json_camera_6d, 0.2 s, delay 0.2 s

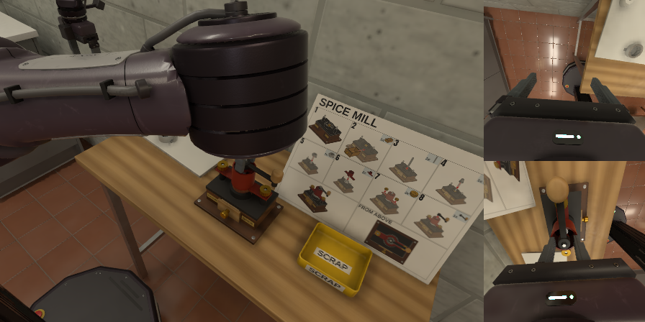R 9 2 665, -12 69 71, -59 52 -61, 35. L -477 -311 879, -7 72 69, 80 45 -39, 110. Base. Camera 625, 7 -72 -69
{"right": {"position": [0.009, 0.002, 0.665], "rotation": [0.796, 0.498, -0.345, -0.593, 0.524, -0.611], "gripper": 0.035}, "left": {"position": [-0.477, -0.311, 0.879], "rotation": [0.594, -0.525, 0.610, 0.802, 0.449, -0.394], "gripper": 0.110}, "base": [0.000, 0.000, 0.000]}

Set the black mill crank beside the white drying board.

{"right": {"position": [0.009, 0.002, 0.665], "rotation": [0.795, 0.500, -0.342, -0.594, 0.529, -0.606], "gripper": 0.000}, "left": {"position": [-0.477, -0.311, 0.879], "rotation": [0.594, -0.525, 0.610, 0.802, 0.448, -0.395], "gripper": 0.110}, "base": [0.000, 0.000, 0.000]}
